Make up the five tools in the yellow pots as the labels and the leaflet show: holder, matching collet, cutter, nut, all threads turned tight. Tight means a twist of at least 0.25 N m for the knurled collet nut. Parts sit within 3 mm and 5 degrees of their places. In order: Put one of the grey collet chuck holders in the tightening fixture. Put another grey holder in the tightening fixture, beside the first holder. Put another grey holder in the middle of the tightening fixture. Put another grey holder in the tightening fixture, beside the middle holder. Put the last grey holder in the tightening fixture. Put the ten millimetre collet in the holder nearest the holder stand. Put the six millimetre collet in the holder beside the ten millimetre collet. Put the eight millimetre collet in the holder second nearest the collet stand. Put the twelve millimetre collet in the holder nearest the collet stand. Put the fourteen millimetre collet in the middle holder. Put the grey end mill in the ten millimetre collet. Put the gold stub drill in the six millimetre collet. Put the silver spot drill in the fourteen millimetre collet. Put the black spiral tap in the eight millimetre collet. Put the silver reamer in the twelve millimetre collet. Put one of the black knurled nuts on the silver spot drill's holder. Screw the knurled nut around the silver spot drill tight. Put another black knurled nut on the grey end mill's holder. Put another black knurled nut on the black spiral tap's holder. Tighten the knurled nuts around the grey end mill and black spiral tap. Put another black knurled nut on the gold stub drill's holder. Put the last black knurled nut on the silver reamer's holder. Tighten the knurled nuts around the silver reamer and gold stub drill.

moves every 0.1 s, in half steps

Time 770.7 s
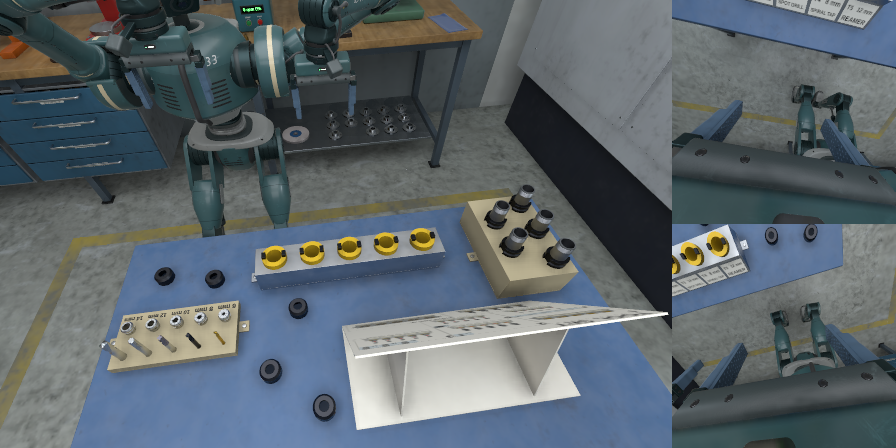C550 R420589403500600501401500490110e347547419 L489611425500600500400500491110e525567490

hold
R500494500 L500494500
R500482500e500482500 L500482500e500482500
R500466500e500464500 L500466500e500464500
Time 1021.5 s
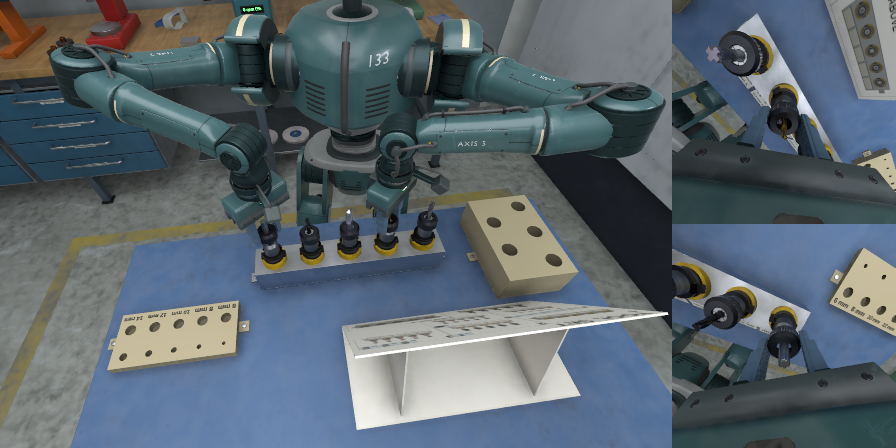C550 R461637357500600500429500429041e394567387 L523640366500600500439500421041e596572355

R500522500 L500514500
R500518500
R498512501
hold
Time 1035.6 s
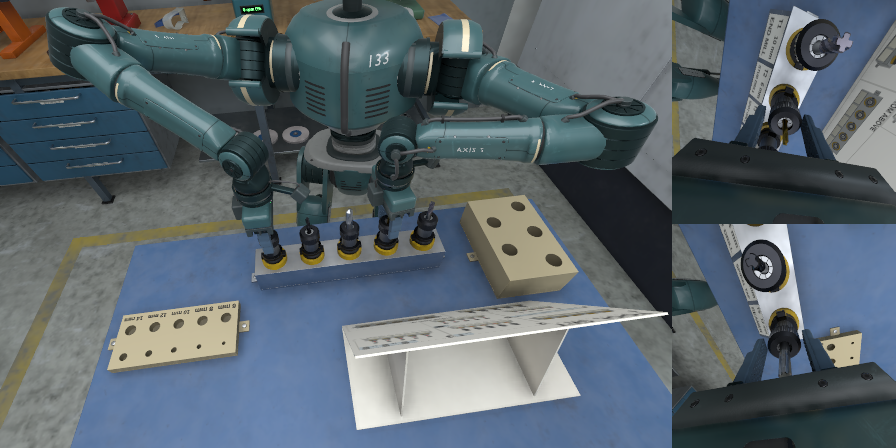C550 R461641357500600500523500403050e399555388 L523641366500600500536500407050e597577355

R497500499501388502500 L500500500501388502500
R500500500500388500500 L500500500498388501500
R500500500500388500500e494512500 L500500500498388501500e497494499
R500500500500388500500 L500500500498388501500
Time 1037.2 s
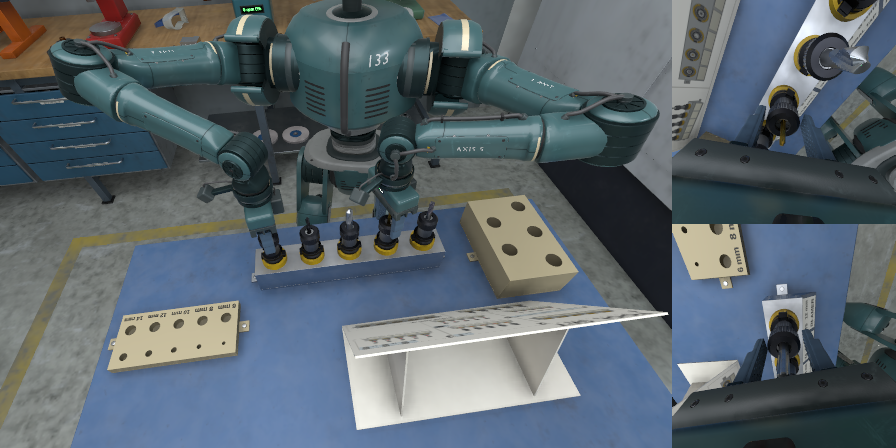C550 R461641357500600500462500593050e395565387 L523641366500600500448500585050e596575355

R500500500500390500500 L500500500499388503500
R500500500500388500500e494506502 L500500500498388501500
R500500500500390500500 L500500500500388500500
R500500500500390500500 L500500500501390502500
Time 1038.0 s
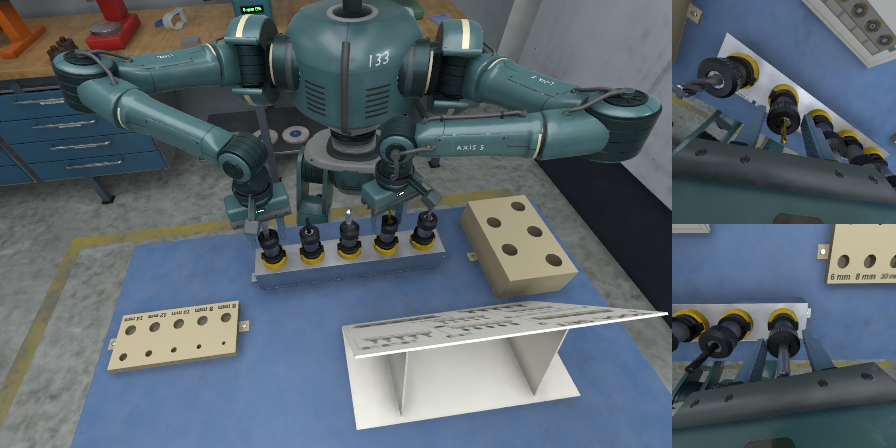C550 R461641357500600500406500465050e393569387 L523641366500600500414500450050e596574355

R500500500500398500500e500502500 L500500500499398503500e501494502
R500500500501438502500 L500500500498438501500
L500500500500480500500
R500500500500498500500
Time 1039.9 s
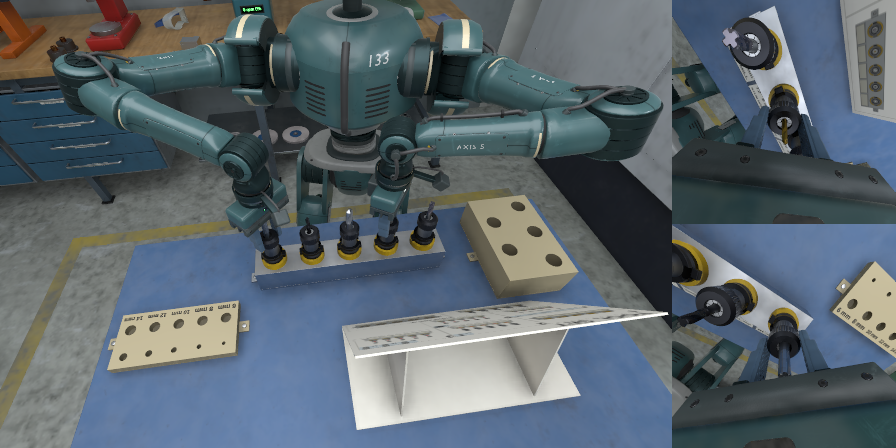C550 R461641357500600500441500419041e394569387 L523641366500600500456500410041e596573355

R500500500500572500500 L500500500500574500500
R500500500500602500500 L500500500502604499500
R500500500498608501500e503490501 L500500500501610497500e501500497
R500500500498612501500 L500500500501612497500
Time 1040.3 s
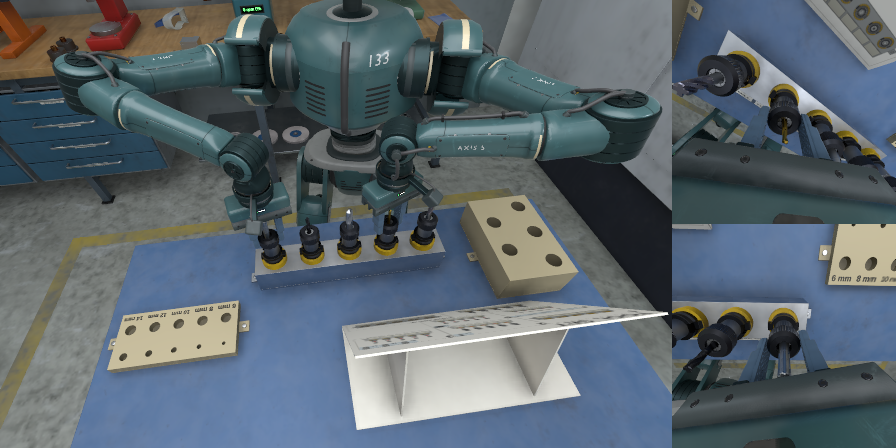C550 R461641357500600500404500472041e394569387 L523641366500600500410500456041e596574355

R500500500498610501500 L499500498501610497500
R499500498498610501500e503490501 L499500498501610497500e501500497
R497500499497612499500 L499500498500612500500
R497500499498610501500e503488501 L499500498500612500500
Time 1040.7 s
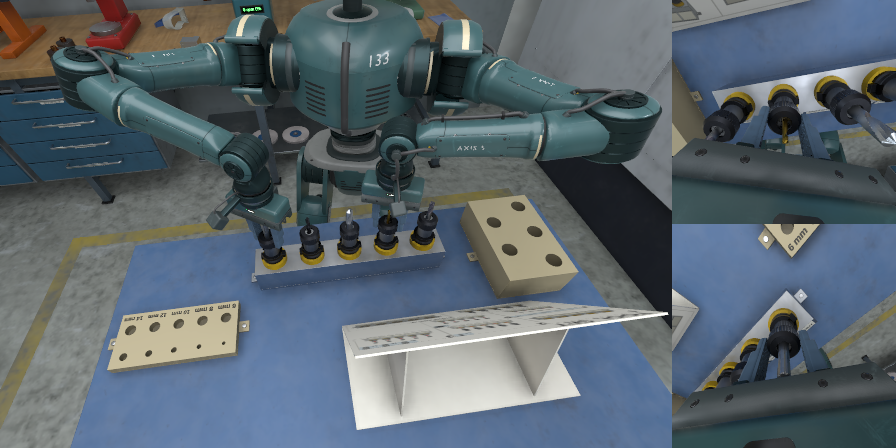C550 R461641357500600500414500551041e394567387 L523641366499600500407499536041e597574355

R497500499498612501500 L499500498499612498500
R497500499498610501500 L497500499499610498500
R497500499498610501500e504488501 L497500499499612498500e497498499
R498500501498612501500 L497500499499614498500
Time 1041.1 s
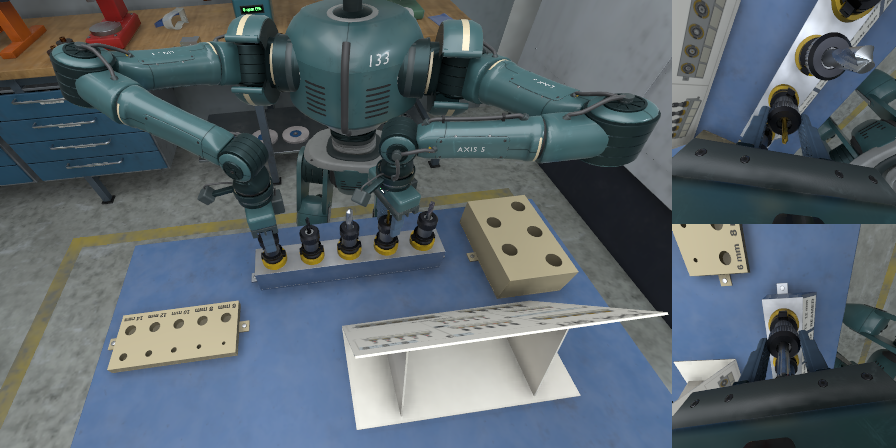C550 R461641357500600501479500598041e395565387 L523641366500600501464499593041e597575355

R498500501498610501500 L497500499500612500500
R498500501498610501500e504488501 L497500499500612500500
R498500501500610500500 L498500501500610500500
R498500501501612502500 L498500501500612500500e500498500
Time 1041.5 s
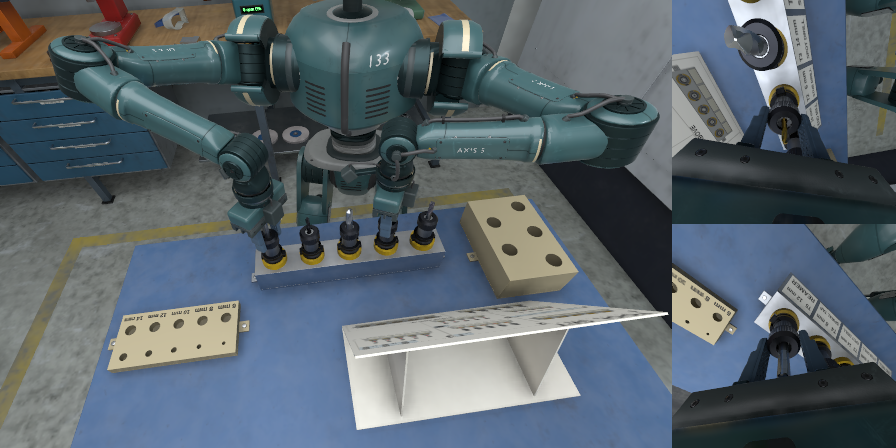C550 R461641357501600500549500587041e395563387 L523641366500600501535499594041e597576355

R498500501501610502500 L498500501500612500500
R498500501498612501500e506484500 L498500501500614500500
R498500501498610501500 L498500501500610500500
R498500501501610502500 L498500501500610500500
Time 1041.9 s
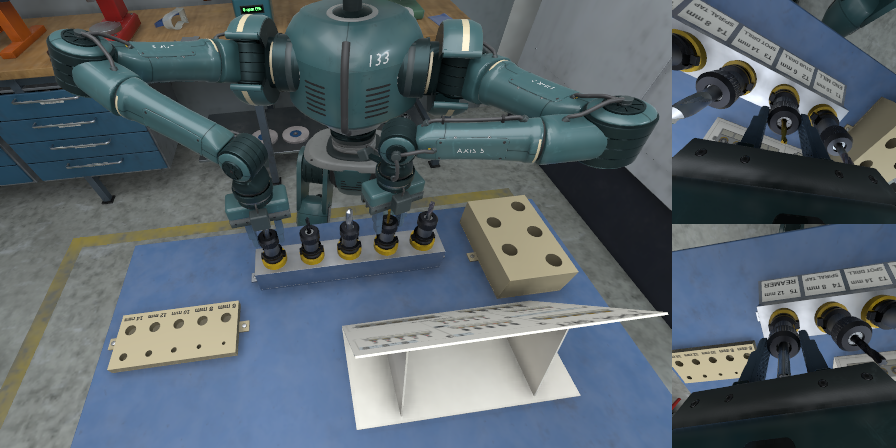C550 R461641357501600500599499514041e396561387 L523641366500600501596500528041e596576355

R498500501501610502500e508484499 L499500503500612500500e500498500
R499500503501610502500 L499500503500612500500
R499500503501610502500 L499500503500610500500
R499500503501612502500e509480501 L498500501500612500500
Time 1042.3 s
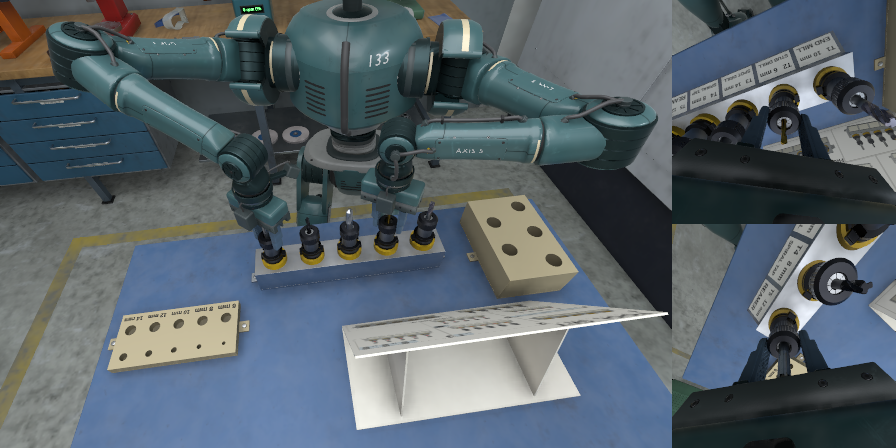C550 R461641357501600500584500445041e397558387 L523641366500600500590500457041e596577354

R499500503500610500500 L498500501502612499500
R501500502500612500500 L500498500502614499500e503498501
R501500502501610502500 L501498502500612500500
R500500500500584500500 L501498502500584500500
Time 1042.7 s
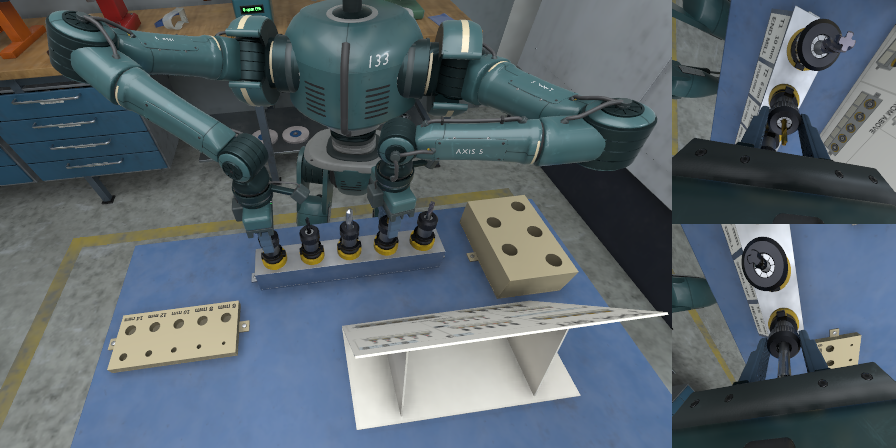C550 R461641357500600500506500400041e399555387 L523642366500600500519500402041e596577355

R500500500500538500500 L500498500500538500500
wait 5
L500496500
hold
hold
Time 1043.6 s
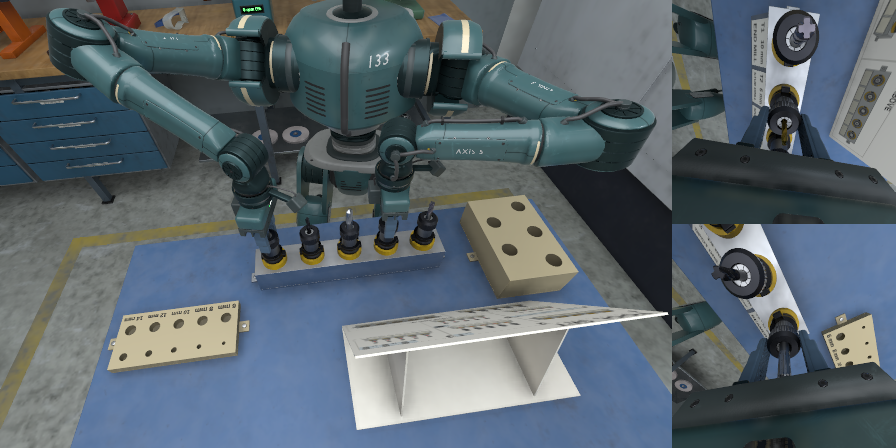C550 R461641357500600500490500401041e399554388 L523642366500600500502500400041e596577355

R500500500500500500510 L500496500500500500510
R500500500500500500509 L500496500500500500509
hold
hold
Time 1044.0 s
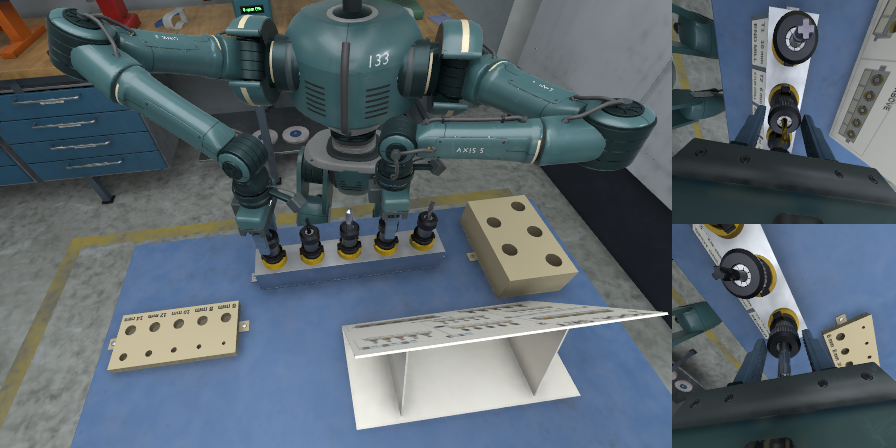C550 R461641357500600500490500401050e399554388 L523641366500600500502500400050e597577355

R500500500501490502500 L500500500500490500500
R500500500501450502500 L501500502500450500500
R500500500500410500500e494508500 L501500502499410503500e500494500
R498500501500392500500 L500502500499390503500
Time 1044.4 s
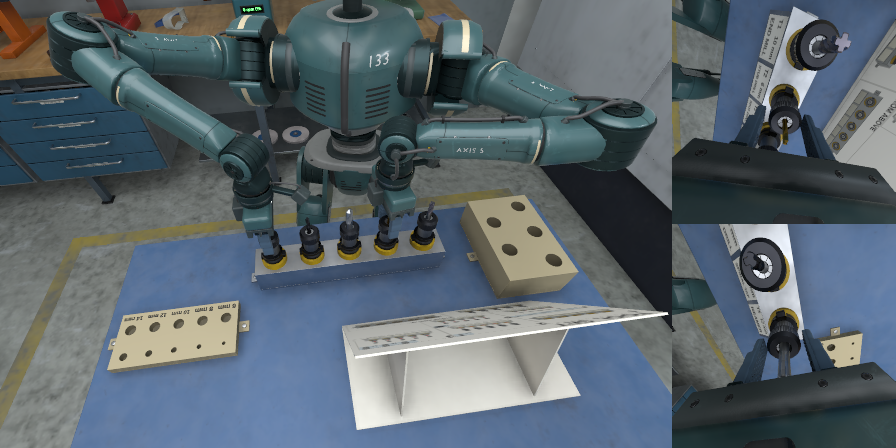C550 R461641357500600500524500403050e399556387 L523641366500600500536500407050e597577355

R501500502500390500500 L500500500500388500500
R500500500500388500500 L500500500500388500500
R500500500501388502500 L500500500498388501500e500492500
R500500500501390502500 L500500500498388501500
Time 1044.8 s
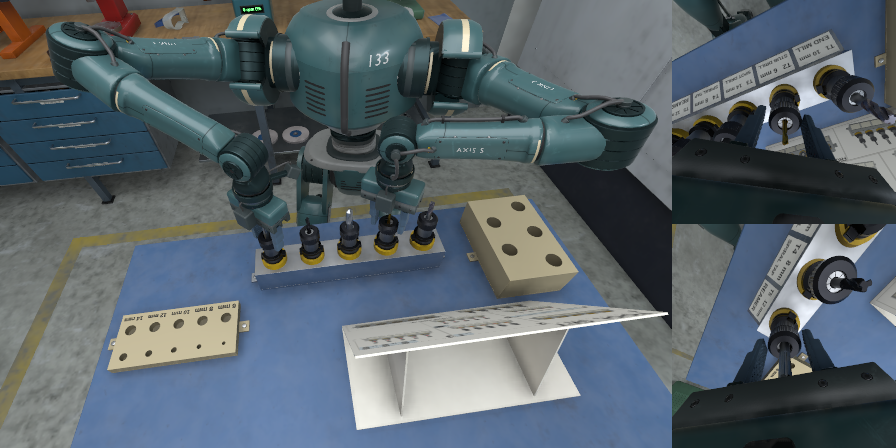C550 R461641357500600500582500443050e397559387 L523641366500600500589500454050e597576355

R500500500500388500500e496506501 L500500500499388503500
R500500500502390499500 L500500500501388502500
R500500500502388499500 L500500500500386500500
R500500500500390500500 L500500500500388500500e496494499
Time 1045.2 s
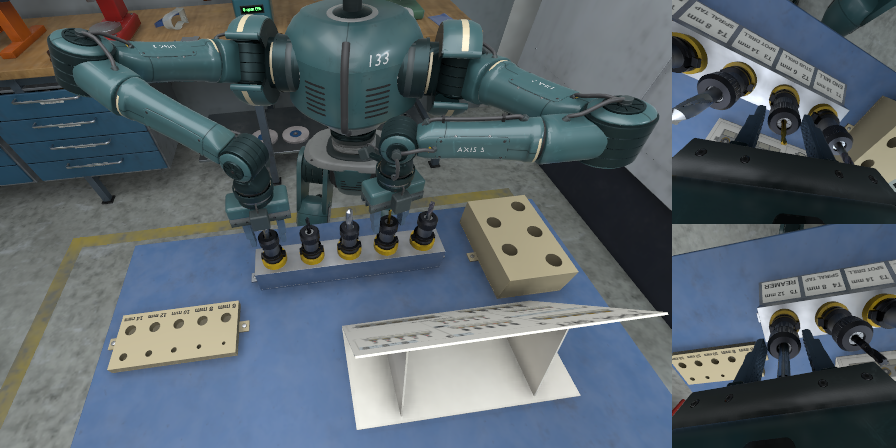C550 R461641357500600501595500532050e396561387 L523641366500600500589500545050e597576355

R500500500500390500500 L500500500498390501500
R500500500501388502500 L500500500498388501500
R500500500500390500500e499508498 L500500500499390503500e499496503
R500500500500388500500 L500500500499388503500
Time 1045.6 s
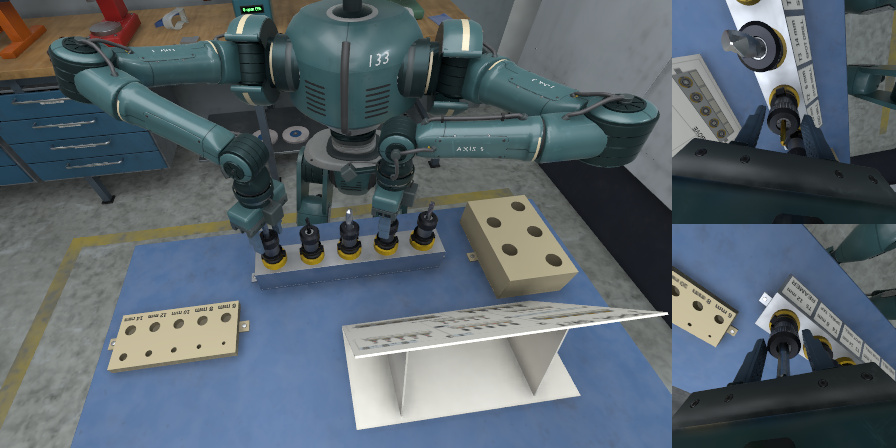C550 R461641357500600500541500591050e395564387 L523641366500600500528500596050e596575355

R500500500500390500500 L500500500501390502500
R500500500500390500500e498508501 L500500500500388500500e497496499
R500500500501390502500 L500500500500388500500
R500500500501390502500 L500500500498388501500
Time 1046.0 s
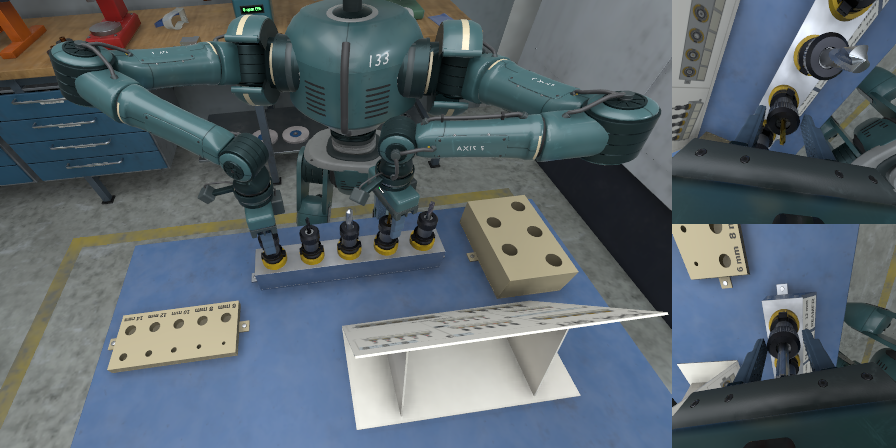C550 R461641357500600500462500592050e395565387 L523641366500600500448500585050e596575355

R500500500502390499500e497508499 L500500500499388503500e503494503
R500500500502390499500 L500500500499390503500
R500500500500390500500 L500500500500388500500
R500500500500390500500e500504500 L500500500500388500500
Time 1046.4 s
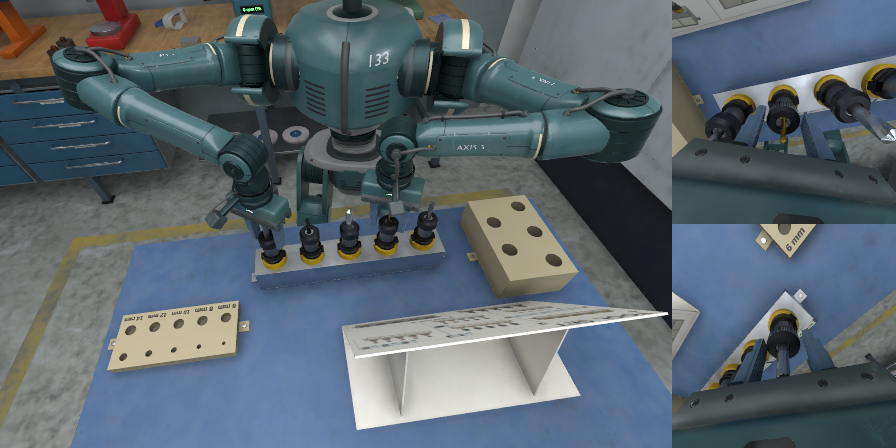C550 R461641357500600500407500536050e394568387 L523641366500600500402500519050e596574355

R500500500501388502500 L500500500499388503500
R500500500501388502500 L500500500499388503500e501492502
R500500500500390500500 L500500500499390503500
R499500498500390500500 L500500500500390500500
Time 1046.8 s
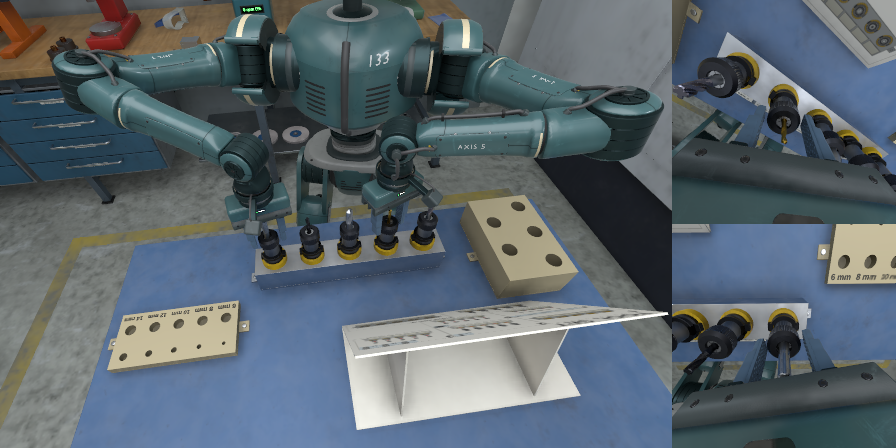C550 R461641357500600500406500465050e394569387 L523641366500600500414500449050e596573355

R500502500501400502500 L500500500500398500500
R500500500501438502500 L500500500500438500500
hold
L500500500500498500500
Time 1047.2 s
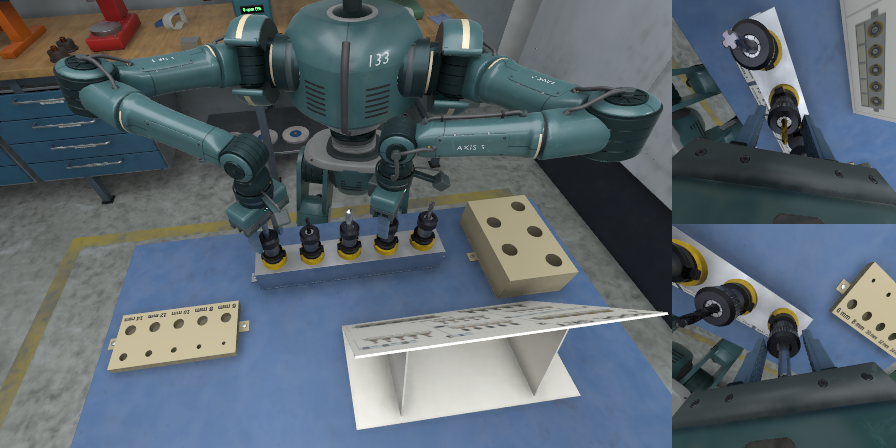C550 R461641357500600500441500419050e393570386 L523641366500600500456500410050e596573355

hold
R500500500500500500480 L500500500498500501480
hold
L500500500500500500500
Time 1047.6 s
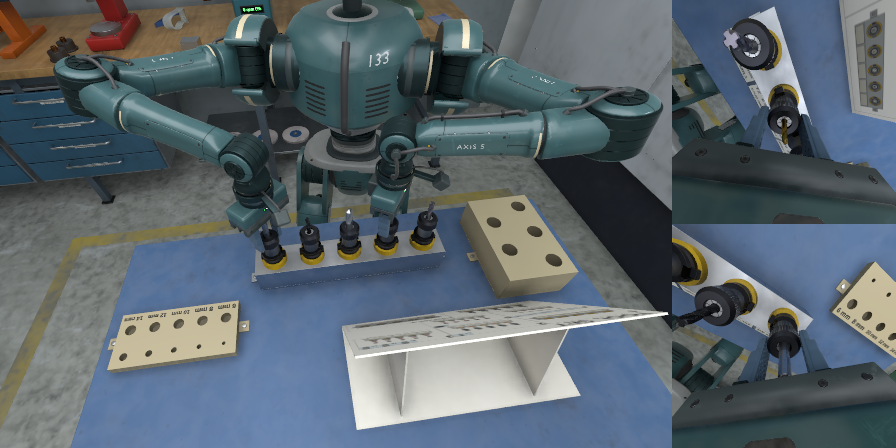C550 R461641357500600500441500419042e393570386 L523641366500600500456500410041e596573355

hold
hold
hold
R500500500500510500500e499490503 L500500500500510500500
R500500500500550500500 L500500500502550499500e498496501
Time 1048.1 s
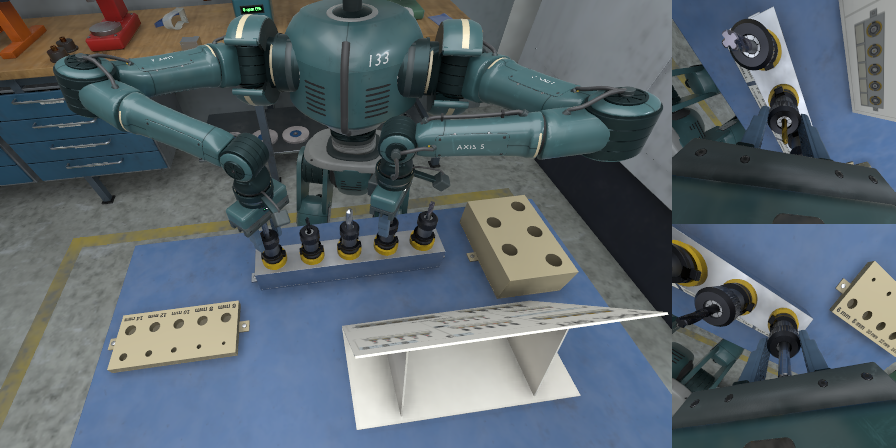C550 R461641357500600500439500421041e394570386 L523641366500600500453500411041e596573355

R500500500499590498500 L500500500502590499500
R500500500499608498500 L500500500502610499500
R500500500499610498500 L500500500502610499500
R500500500500612500500e503490501 L500500500501612497500e495498497
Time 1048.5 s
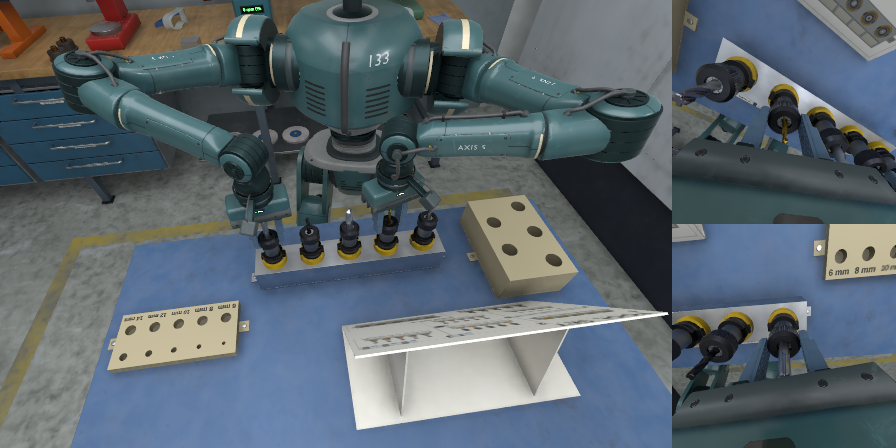C550 R461641357500600500402500482041e394569387 L523641366499600500406499465041e597574355

R499500498498610501500 L500500500501612497500
R499500498498612501500 L500500500501612497500
R497500499497610499500e501490504 L500500500501610497500
R497500499497612499500 L500500500501614497500e497500499
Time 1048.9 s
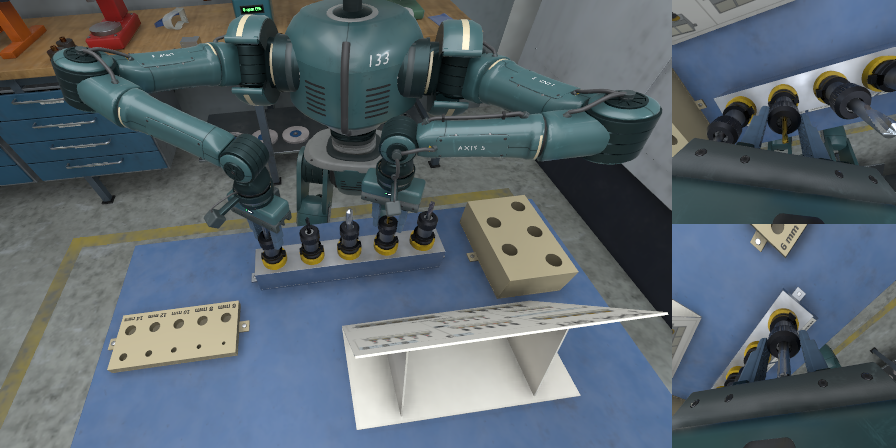C550 R461641357500600501420500559041e394567387 L523641366500600500411499545041e597575355

R497500499498612501500 L500500500499612498500
R497500499498610501500 L500500500499610498500
R497500499498610501500 L499500498499612498500e496498499
R497500499498612501500 L497500499501614497500
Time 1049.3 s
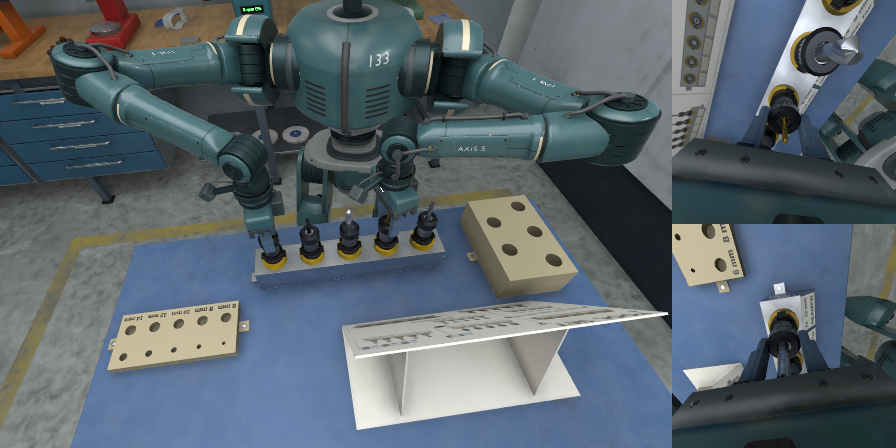C550 R461641357501600501489499599041e395565387 L523641366500600500474499597041e597575355

R498500501499610503500e504484501 L497500499499610498500
R498500501499612503500 L498502501500612500500
R498500501499612503500 L500502500500612500500
R498500501498612501500e504488501 L498502501500614500500e500500500
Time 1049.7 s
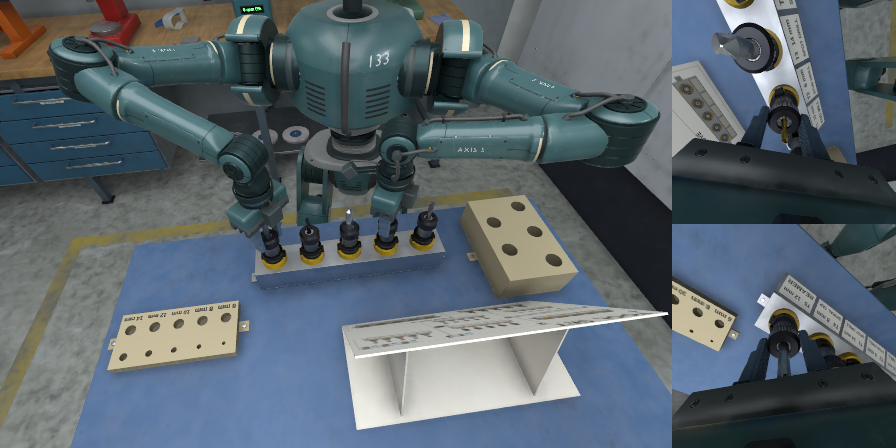C550 R461642357501600501565499576041e395563387 L523641366500600501553499585041e597576355

R498500501498610501500 L498500501500612500500
R498500501499610503500 L498500501500612500500
R498500501501610502500e508488497 L498500501500612500500
R498500501501612502500 L498500501500612500500
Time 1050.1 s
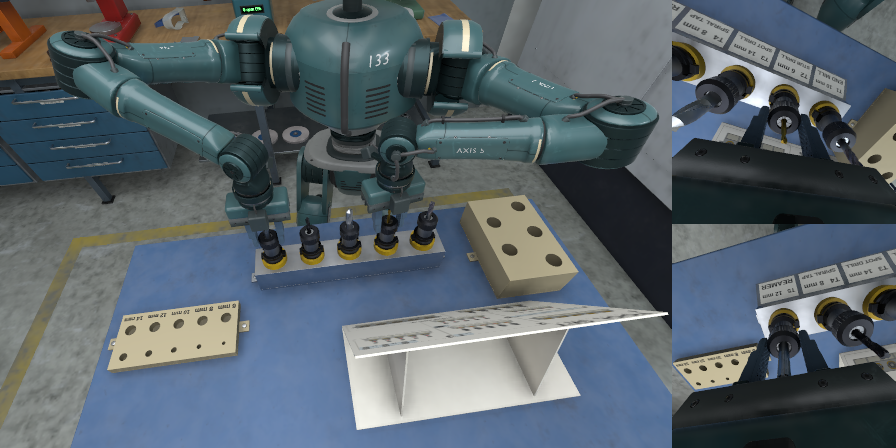C550 R461642357501600500600499504041e396561387 L523641366500600501598500518041e596576355

R498500501501612502500e508482499 L498500501500612500500e500498500
R499500503499612503500 L498500501500612500500
R499500503499610503500 L498500501500612500500
R499500503500610500500e507484502 L498500501500612500500
